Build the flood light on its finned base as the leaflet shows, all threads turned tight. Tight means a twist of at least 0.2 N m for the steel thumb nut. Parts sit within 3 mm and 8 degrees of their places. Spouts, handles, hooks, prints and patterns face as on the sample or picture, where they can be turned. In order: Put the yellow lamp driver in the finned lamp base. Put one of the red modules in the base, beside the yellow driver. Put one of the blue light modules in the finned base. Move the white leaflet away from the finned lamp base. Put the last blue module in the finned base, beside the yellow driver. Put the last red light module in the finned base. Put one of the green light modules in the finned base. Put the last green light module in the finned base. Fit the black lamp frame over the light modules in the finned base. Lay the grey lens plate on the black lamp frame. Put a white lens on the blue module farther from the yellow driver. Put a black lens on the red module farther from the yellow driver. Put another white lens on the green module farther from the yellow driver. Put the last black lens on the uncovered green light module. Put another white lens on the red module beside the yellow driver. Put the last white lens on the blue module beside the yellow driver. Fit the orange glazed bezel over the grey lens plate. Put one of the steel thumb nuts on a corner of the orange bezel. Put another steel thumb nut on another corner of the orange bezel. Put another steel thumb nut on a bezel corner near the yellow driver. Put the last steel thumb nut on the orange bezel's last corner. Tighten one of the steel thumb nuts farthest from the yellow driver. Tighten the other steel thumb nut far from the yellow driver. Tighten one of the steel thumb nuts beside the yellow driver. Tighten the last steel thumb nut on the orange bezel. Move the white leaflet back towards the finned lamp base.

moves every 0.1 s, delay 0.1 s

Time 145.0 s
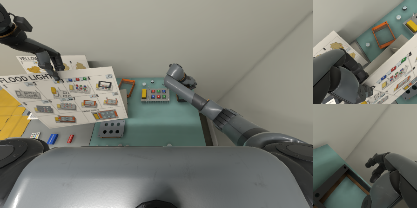C562 R551651366504600501598496520096t517479618i530618615m506596617r485575614e573602284 L402577321502586450503450414000t518463623i524449624m506450625r486458556e378514237 E500562

Ri501508494m500520494
Rm500509495r499514493
Rt500497497
Rm500503498
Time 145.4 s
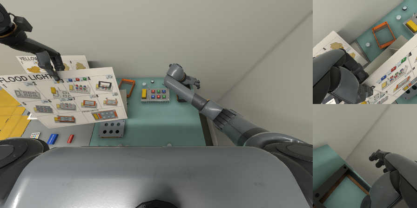C562 R551651366504600501598496520096t517464608i532630607m506629609r480628606e573602284 L402577321502586450503450414000t518463623i524449624m506450625r486458556e378514237 E500562

R500501500t500501500i500498502m500499502r500499501
R500508500t500506505i499492507m500493507r501494505
R500517500t500510509i499489509m500489509
R500523500t499506506i500497502m500498501r501494505
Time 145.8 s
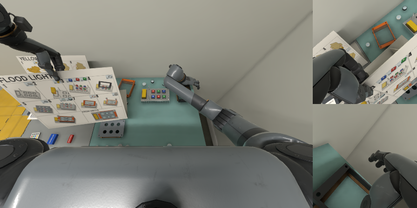C562 R551654366504600501598496520096t517466609i531626611m506627612r480627607e572602284 L402577321502586450503450414000t518463623i524449624m506450625r486458556e378514237 E500562

R499524500500499500500t500501500i500498501m500498501r500499501 Lt502475489i499513494
R499519500t500502501i500498502m500497502r500496503
R500514499t500507503i500494503m500496502
R500508499t500500501i500499501m500499501r500499501
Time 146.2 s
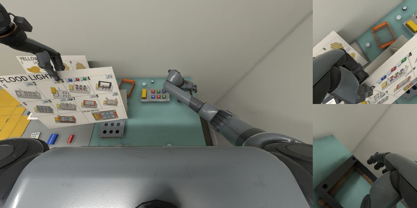C562 R551663366504600501598496521096t517471614i531621614m506622615r480622611e570603283 L402577321502586450503450414000t517463623i524449624m506450625r486458556e378514237 E500562

Rt500502501i500498501m500499500r500498501
Rt500506503i500494503m500497501r500499501
Rt500499500i500500501m500499501
Rt499496498i499495504m500495505r501495504
